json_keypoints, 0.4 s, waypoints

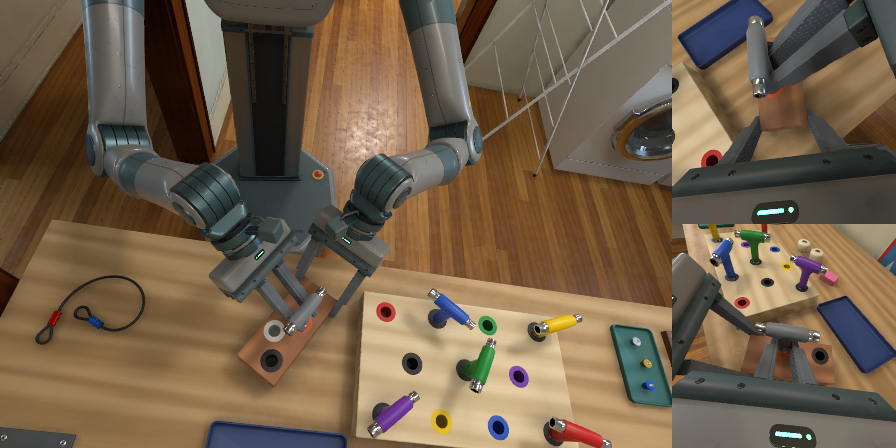R 695 49 82, 47 53 -71, 75 -67 0, 21. L 643 80 32, 39 -34 -86, -66 -75 0, 80. Camera 859 -3 714, -47 17 -87, 9 99 14
{"right": {"points": [638.3, -14.1, 167.1, 679.5, 62.7, 82.2, 710.1, 35.4, 82.2]}, "left": {"points": [596.6, 120.9, 134.8, 610.2, 42.8, 31.9, 676.3, 117.4, 32.3]}}

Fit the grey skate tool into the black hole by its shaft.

{"right": {"points": [650.2, -24.0, 207.7, 699.1, 46.1, 122.8, 714.2, 32.6, 122.8]}, "left": {"points": [596.7, 121.2, 132.9, 613.5, 46.8, 29.9, 672.9, 113.9, 30.2]}}
